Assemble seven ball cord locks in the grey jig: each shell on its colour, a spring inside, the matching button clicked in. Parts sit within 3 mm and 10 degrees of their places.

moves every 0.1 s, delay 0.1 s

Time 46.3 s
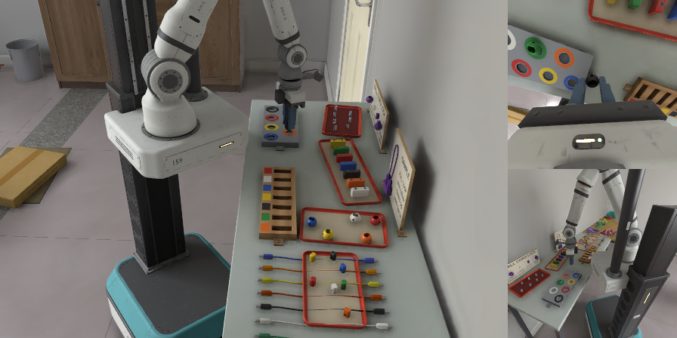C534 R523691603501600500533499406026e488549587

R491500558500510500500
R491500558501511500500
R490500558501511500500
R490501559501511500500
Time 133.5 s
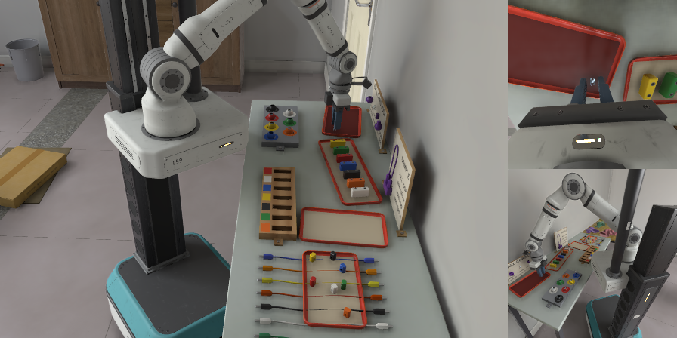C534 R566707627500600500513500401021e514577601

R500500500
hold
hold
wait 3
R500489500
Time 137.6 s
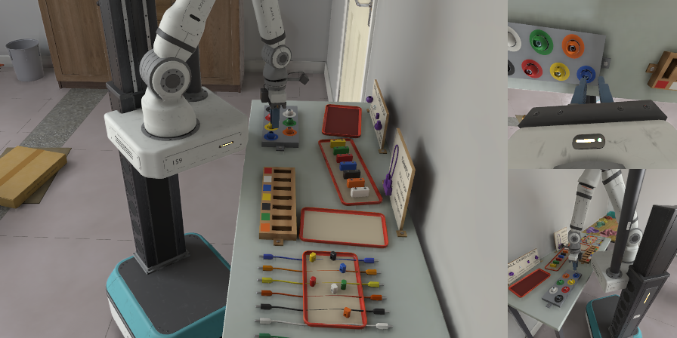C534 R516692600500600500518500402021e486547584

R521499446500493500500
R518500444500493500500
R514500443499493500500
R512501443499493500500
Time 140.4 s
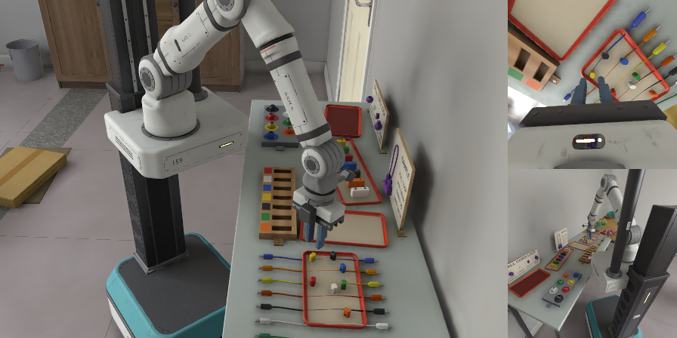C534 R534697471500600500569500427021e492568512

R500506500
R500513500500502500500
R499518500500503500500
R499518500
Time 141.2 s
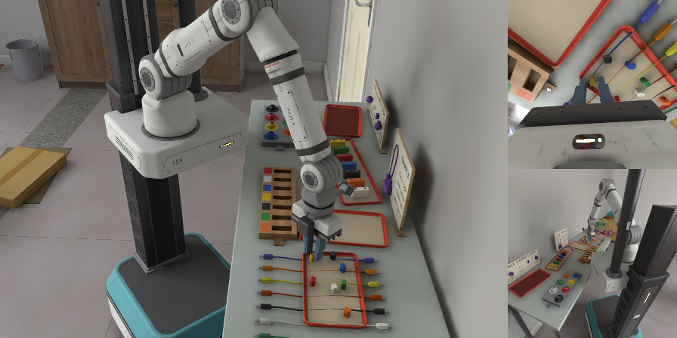C534 R534707470500600500566500425021e496573508

hold
R500500500500500500479
hold
hold
hold
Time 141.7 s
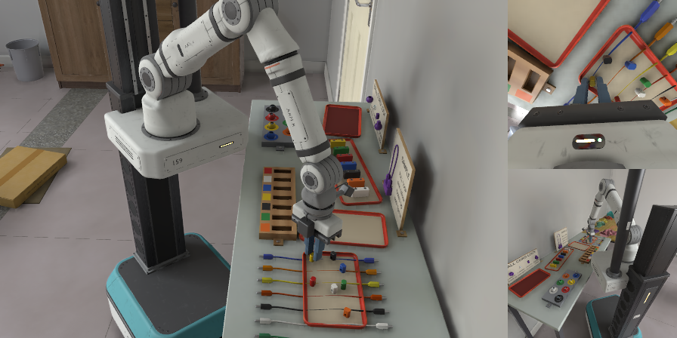C534 R534706470500600500566500425010e496573508

hold
hold
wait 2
R500489500500499500500
R500477502500498500500
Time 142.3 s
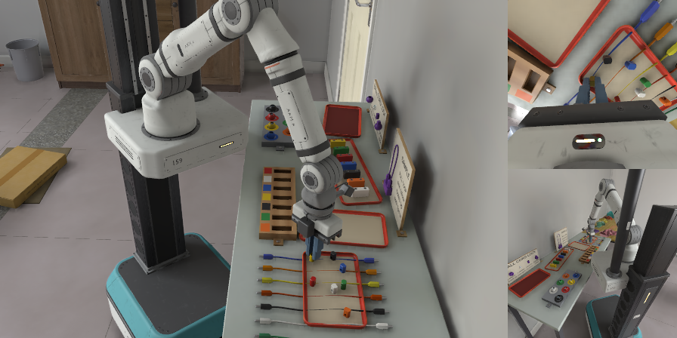C534 R534706470500600500566500425009e496573508

R499467514500496500500
R499465528500494500500
R499473544500492500500
R498486554500491500500
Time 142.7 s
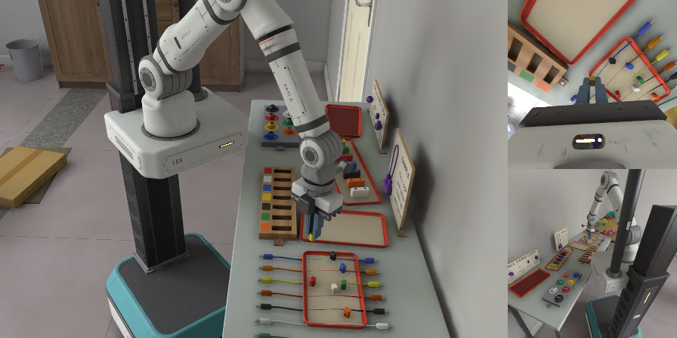C534 R533692481500600500572500431009e491561519

R498496559501492500500
R498499559501492500500
R498499560500492500500
R497499560500492500500
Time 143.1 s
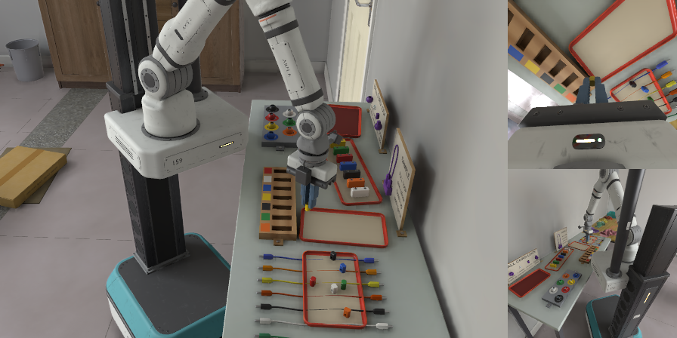C534 R532691505500600499580500440009e491555532

R497500560501492500500
R497500559501491500500
R497500559501491500500
R496500560501492500500
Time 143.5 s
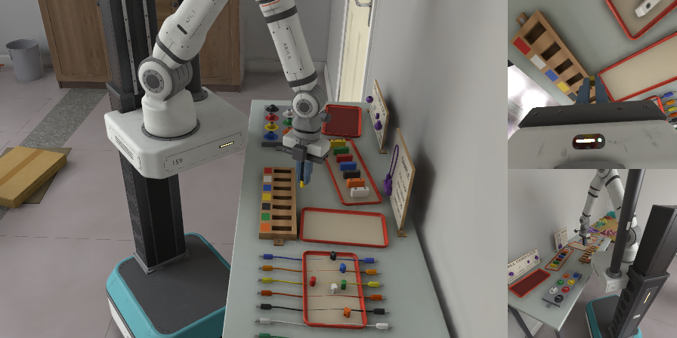C534 R530691530500600500587500450009e491551545

R496500560501492500500
R496500560500492500500
R495500560500492500500
R495499560501492500500
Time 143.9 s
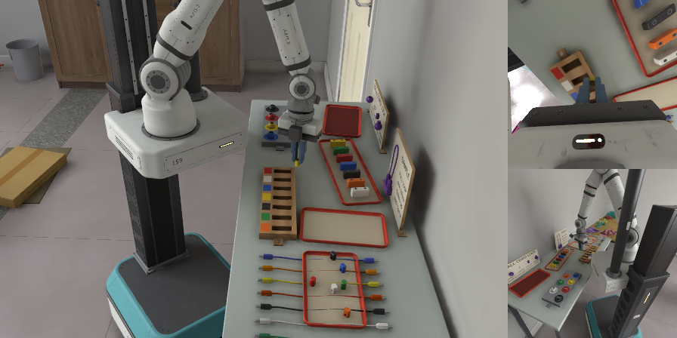C534 R528691555500600499592500460009e491548559

R494500560501491500500
R494500560501491500500
R493500560501492500500
R492500559501492500500
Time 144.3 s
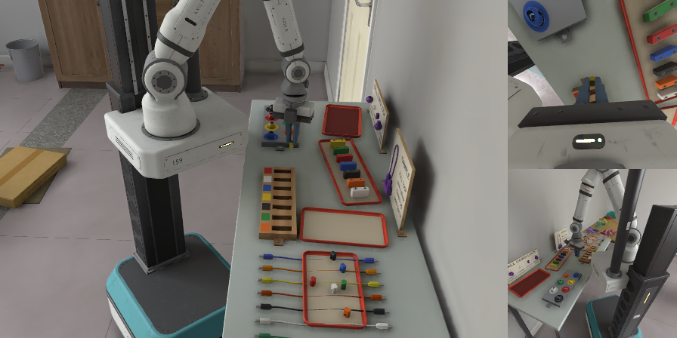C534 R525691579500600499596500472009e490548574

R490500559501492500500
R488500559501492500500
R485500559500492500500
R483500558500492500500
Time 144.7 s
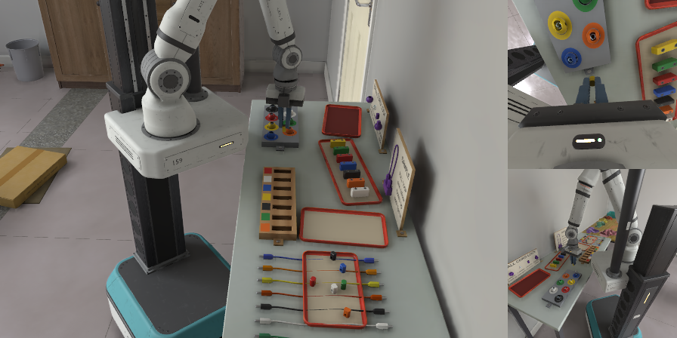C534 R520691600500600500598499482009e487548584

R483503556501492501500
R485506551501492501500
R490513535501494500500
R495517517501496500500
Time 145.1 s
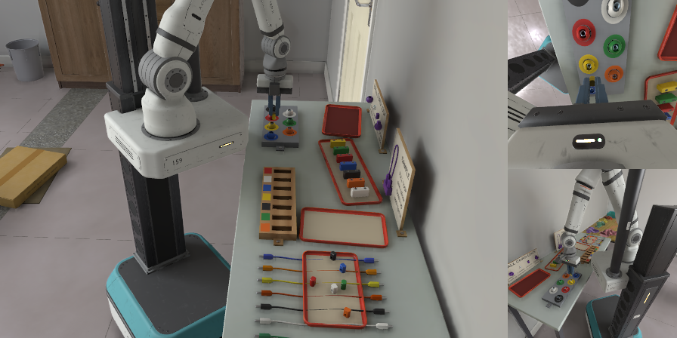C534 R513693622500600499600500493009e483550598

R499513505
R501505501
hold
hold
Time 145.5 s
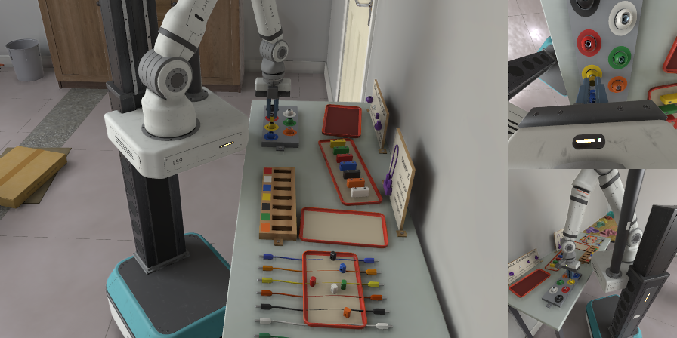C534 R512697624500600500600500496009e486553602

R500505500
R500510500
R500513500
R500512500
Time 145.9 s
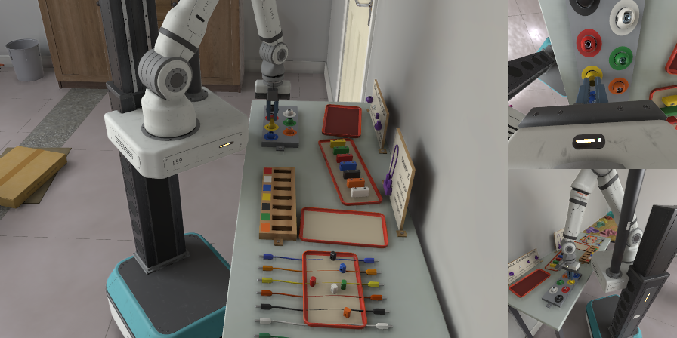C534 R512700624500600500600500496009e487555604

R500512500
R500514500
R500515500
hold
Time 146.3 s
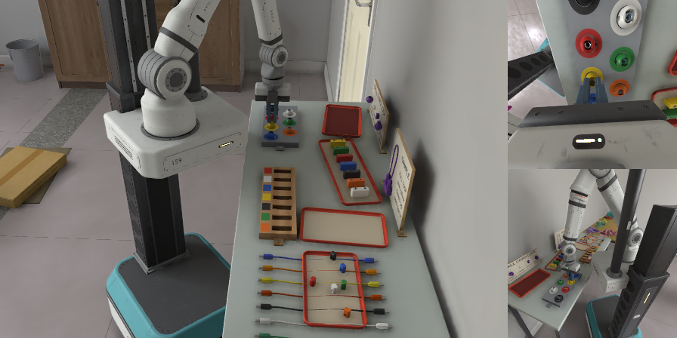C534 R512701624500600500600500496009e489556605

hold
R500510500
R500507500
R500504500
R500501500500500500511
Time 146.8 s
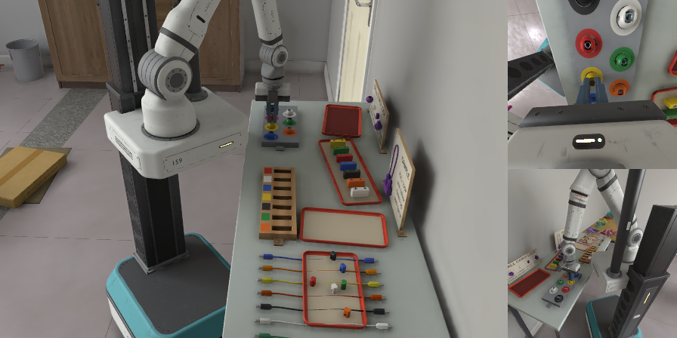C534 R512701624500600500600500496009e488556605

hold
R500501500
hold
hold
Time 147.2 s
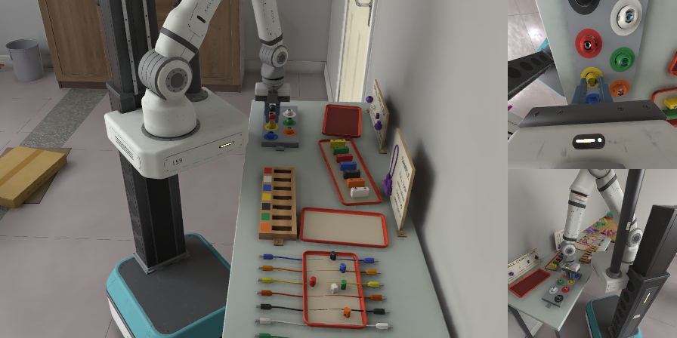C534 R512702624500600500600500496020e489556605

hold
R501490499
R502480496500501500500
R507475481500502500500
R512478464500503500500
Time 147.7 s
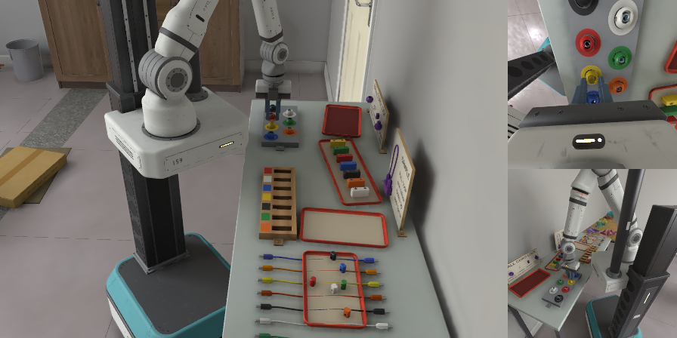C534 R513698624500600500600500495020e486553602

R516486451500504500500
R517494446500504500500
R516499444499504500500
R514501443499504500500
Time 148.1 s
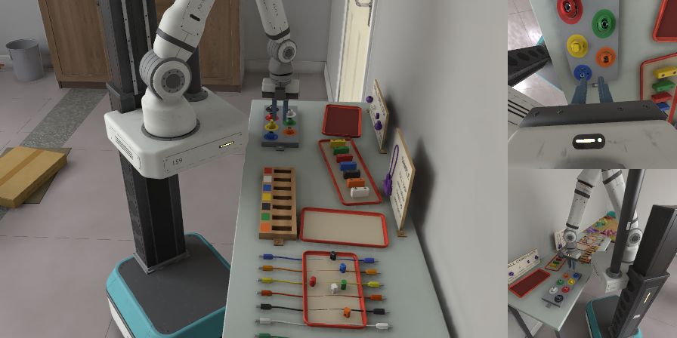C534 R519691603500600501599500489020e487548585

R512501443500504500500
R510500443500504500500
R509500442499504500500
R508501441499504500500
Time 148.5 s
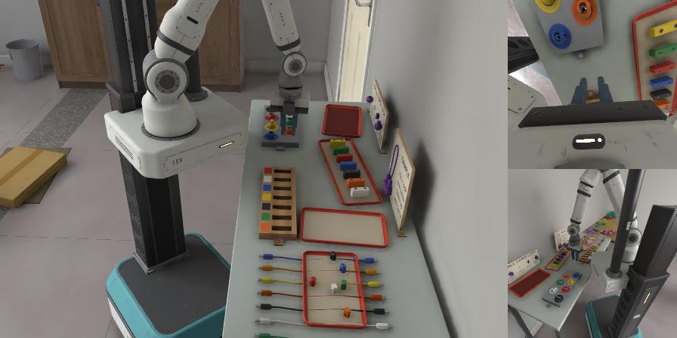C534 R524691580500600501599500484020e490548572

R507501441499504500500
R507500441499504500500
R505500442499504500500
R504501442499504500500
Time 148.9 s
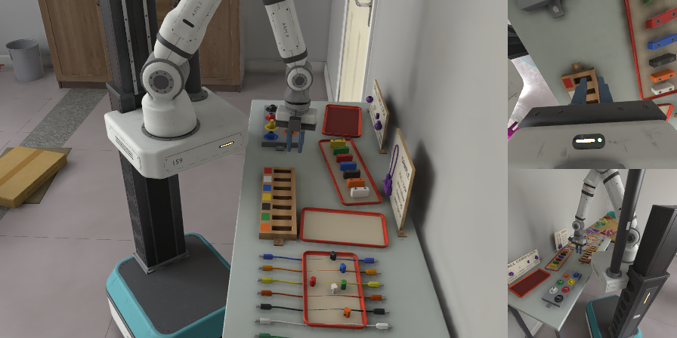C534 R528691556500600501598500478020e491548558

R504501441499504500500
R503501441500504500500
R503500441500505500500
R503501441499504500500
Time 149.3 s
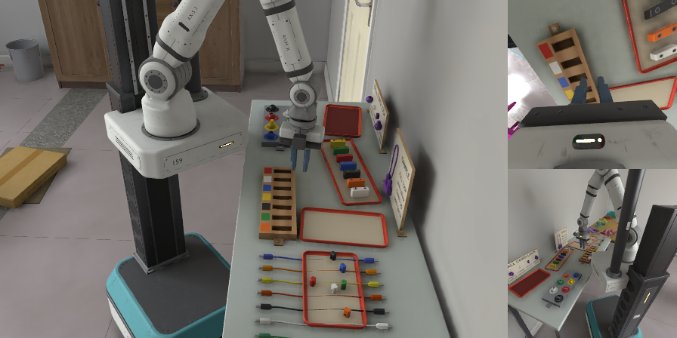C534 R529691532500600501596500472020e491551544

R502501441499504500500
R501501441499504500500
R501501441499504500500
R501500442499504500500
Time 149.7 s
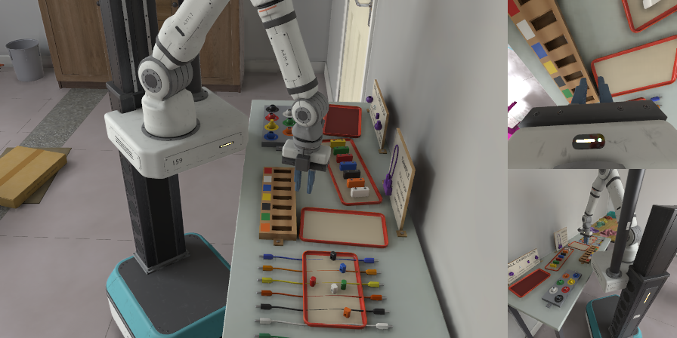C534 R530691508500600501594500466020e490554531

R501500442499504500500
R501500442499504500500
R501501442500504500500
R501501442500504500500
